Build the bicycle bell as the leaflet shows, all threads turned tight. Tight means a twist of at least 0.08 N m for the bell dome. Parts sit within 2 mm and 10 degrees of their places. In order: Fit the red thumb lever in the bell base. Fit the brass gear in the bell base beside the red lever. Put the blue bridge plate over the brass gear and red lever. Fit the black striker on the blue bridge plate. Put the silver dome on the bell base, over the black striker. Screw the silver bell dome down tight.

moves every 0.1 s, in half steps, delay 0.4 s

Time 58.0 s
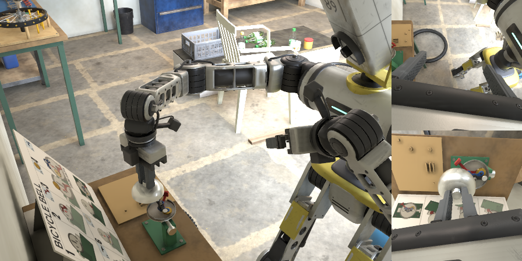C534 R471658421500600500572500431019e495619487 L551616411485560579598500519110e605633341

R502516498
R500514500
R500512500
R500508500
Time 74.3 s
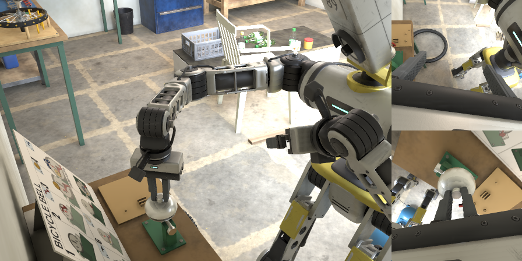C534 R478664417500600500410500544019e495622486 L552616411485560579598500519110e605633341

R496500498500604500500
R496500500500604502500
R496500500500604502500
R496500500500602500500
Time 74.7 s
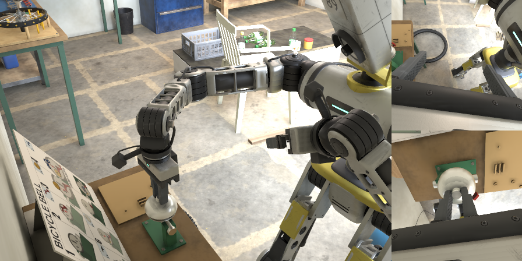C534 R478664417500600500459500591019e495623485 L551616411485560579598500519110e605633341

R496500500500602500500
R498500500500604500500
R498500502500604500500
R498500502500602500500
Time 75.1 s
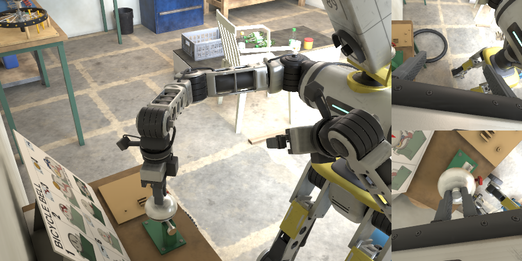C534 R478664417500600500536500593019e495624485 L552616411485560579598500519110e605633341

R498500502500596500500
R498500502502560500500
hold
R498500502500504500500
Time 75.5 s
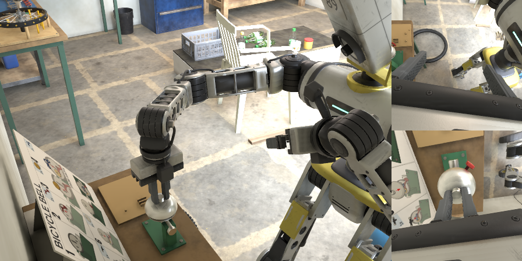C534 R478664416500600499591500541019e495625485 L551616411485560579598500519110e605633341

hold
hold
R498500502500498500510
R498500502500498500508
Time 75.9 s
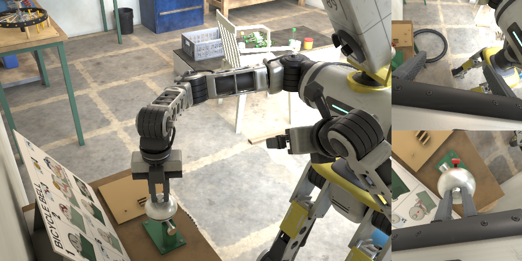C534 R477664416500600500600500505019e495625485 L551616411485560579598500519110e605633341

hold
hold
hold
hold
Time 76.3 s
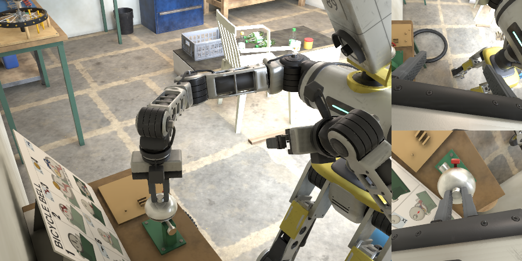C534 R477664417500600499600500505029e495625485 L551616411485560579598500519110e605633341

R500500500500458500500
R502500500500414500500
R500500500500398500500
R500500500500396502500
R500500500500396502500
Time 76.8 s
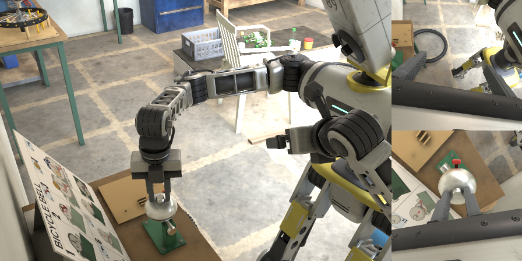C534 R477664417500600499599500510027e495625485 L551616411485560579598500519110e605633341

R500500500500398500500
R500500500500398500500
R500500500500398500500
R500500500500398500500
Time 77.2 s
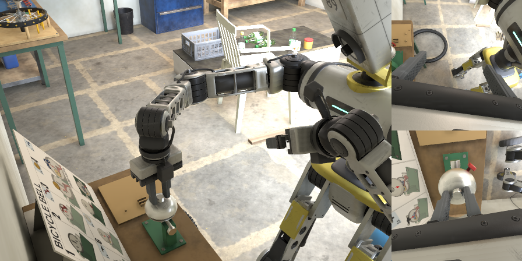C534 R477664417500600499564501577027e495624485 L551616411485560579598500519110e605633341

R500500500500396502500
R500500500500396502500
R500500500500398500500
R500500500500398500500
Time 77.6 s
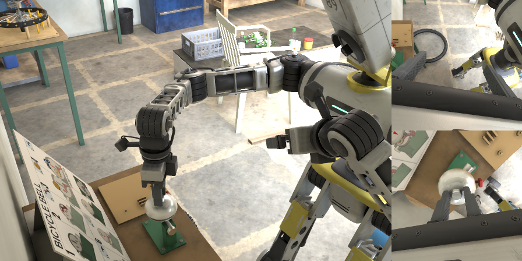C534 R477664417500600500482500598027e495623485 L551616411485560579598500519110e605633341

R500500500500396500500
R500500500500396500500
R500500500500398500500
R500500500500398500500
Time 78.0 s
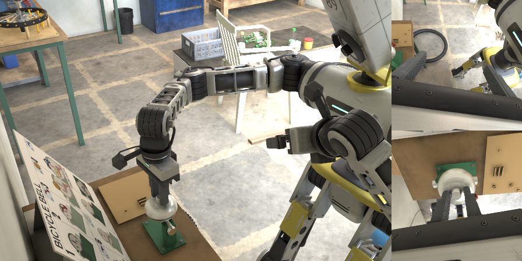C534 R477664417500600500424500565027e495622486 L551616411485560579598500519110e605633341

R500500500500398500500
R500500500500398500500
R500500500500396500500
R500500500500396502500
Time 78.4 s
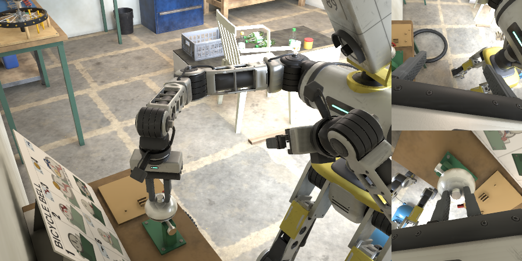C534 R477664417500600500400500492027e495622486 L551616411485560579598500519110e605633341

R500500500500398502500
R500500500500398500500
R500500500500404500500
R500500500500440500500
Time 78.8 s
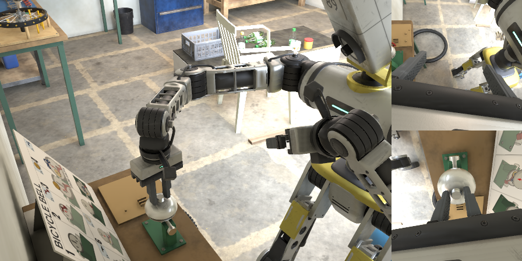C534 R477664417500600500436500423027e495621486 L551616411485560579598500519110e605633341

R500500500
hold
R500500500500500500500
hold
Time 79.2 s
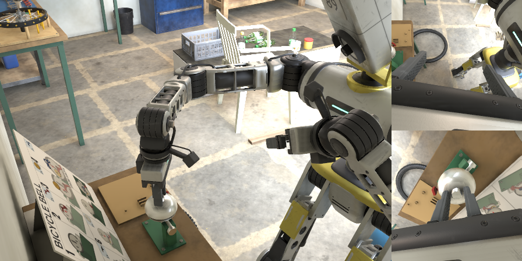C534 R477664417500600500502500400027e495621486 L551616411485560579598500519110e605633341

R500500500500500500483
hold
hold
hold
hold
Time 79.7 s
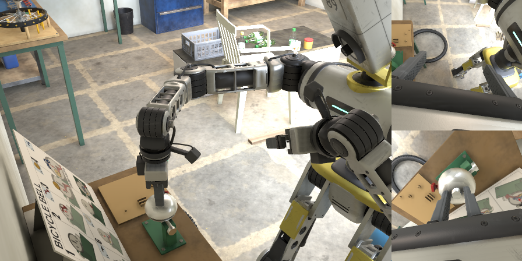C534 R477664417500600500506500400026e495621486 L551616411485560579598500519110e605633341

hold
R500500500500546500500
R500500500500592500500
R500500500500608500500
R500500500500608500500
R500500500500608498500
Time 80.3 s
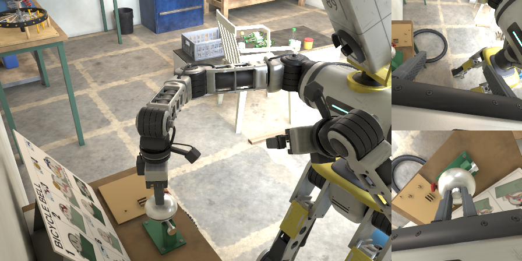C534 R477664417500600500492500400019e495621486 L551616411485560579598500519110e605633341

R500500500500610498500
R500500500500610500500
R498500500500608500500
R498500498500608500500
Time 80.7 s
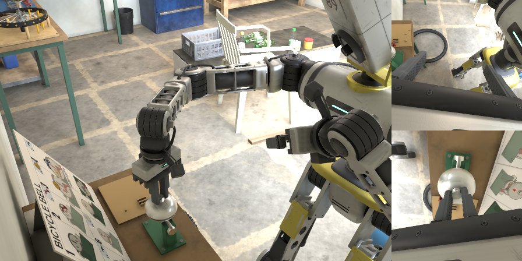C534 R477664417500600500421500438019e495621486 L551616411485560579598500519110e605633341

R498500498500610500500
R498500498500610500500
R498500500500608500500
R498500500500608500500
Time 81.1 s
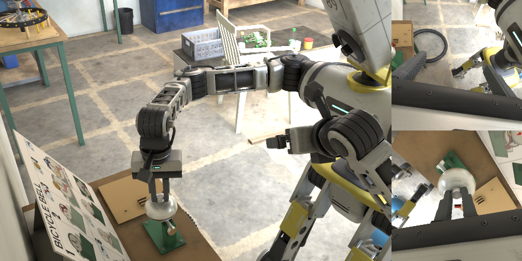C534 R477664417500600500401500517019e495622486 L552616411485560579598500519110e605633341

R498500500500610500500
R498500500500610500500
R498500500500610500500
R498500500500608500500
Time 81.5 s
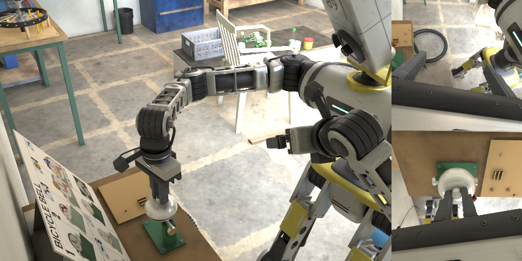C534 R478664417500600500446500584019e495623485 L551616411485560579598500519110e605633341

R498500500500606500500
R498500500500590500500
R498500500500574500500
R498500500500566500500
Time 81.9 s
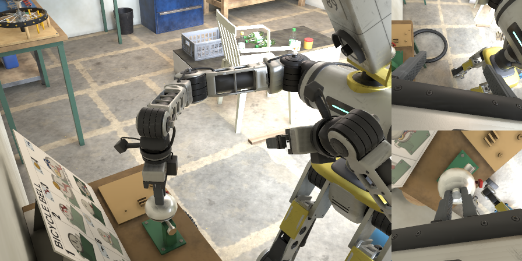C534 R478664417500600500535500594019e495624485 L551616411485560579598500519110e605633341

R498500500500560500500
R500500500500538500500
R500500498500514500500
hold
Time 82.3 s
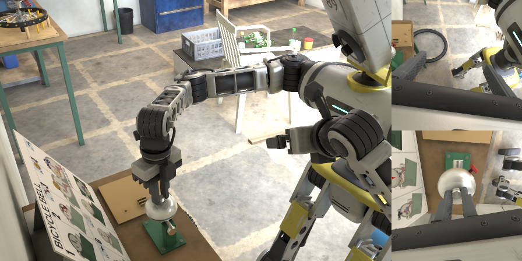C534 R477664417500600500576500565019e495625485 L551616411485560579598500519110e605633341

hold
R498500500500502500515
hold
R500500500500500500500
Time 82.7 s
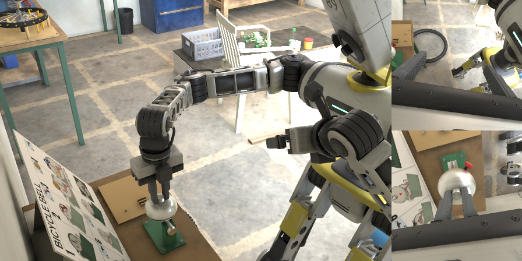C534 R477664417500600500586500552019e495625485 L551616411485560579598500519110e605633341

hold
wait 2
R500478500e498482502 Le498500500
R504450504500500500512e498460504 Le498502500
R515428521e498442526
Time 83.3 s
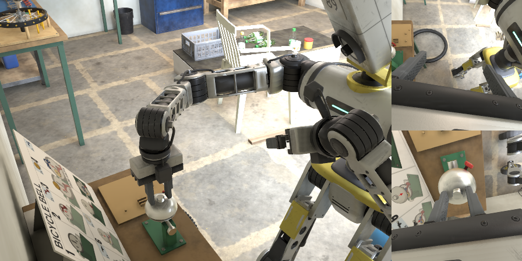C534 R477664417500600500586500551034e495625485 L551616411485560579598500519110e605633341

R525422540500500500511e499432548
R531432550500500500500e500436554
R531448548500500500503e504444554
R522468534e505464538
